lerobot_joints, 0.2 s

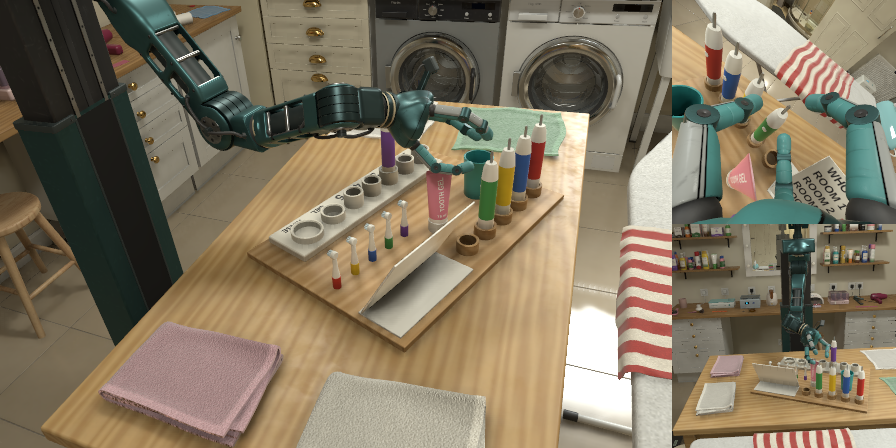R joints 14 35 78 63 -76 46, 744 -13 193, 90 14 -41, 15 -99 0, 55, tips 0 -36 153, 31 18 152, -31 18 152. Torso joints 692. Base. Camera 840 -862 635, -32 75 -58, 94 34 -8
{"j1.pos": 13.8, "j2.pos": 35.3, "j3.pos": 77.6, "j4.pos": 62.7, "j5.pos": -75.9, "j6.pos": 46.5, "grip.pos": 37, "thumb_x.pos": 0.0, "thumb_y.pos": -35.5, "thumb_z.pos": 152.6, "index_x.pos": 30.8, "index_y.pos": 17.8, "index_z.pos": 152.4, "middle_x.pos": -31.4, "middle_y.pos": 18.1, "middle_z.pos": 152.4, "t1.pos": 691.9, "forward.pos": 0.0, "left.pos": 0.0, "turn_left.pos": 0.0}

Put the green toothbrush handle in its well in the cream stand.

{"j1.pos": 14.9, "j2.pos": 40.4, "j3.pos": 66.6, "j4.pos": 65.5, "j5.pos": -75.4, "j6.pos": 39.6, "grip.pos": 37, "thumb_x.pos": 0.0, "thumb_y.pos": -35.6, "thumb_z.pos": 152.6, "index_x.pos": 30.6, "index_y.pos": 18.3, "index_z.pos": 152.3, "middle_x.pos": -31.5, "middle_y.pos": 18.3, "middle_z.pos": 152.3, "t1.pos": 691.9, "forward.pos": -0.2, "left.pos": 0.0, "turn_left.pos": 0.0}
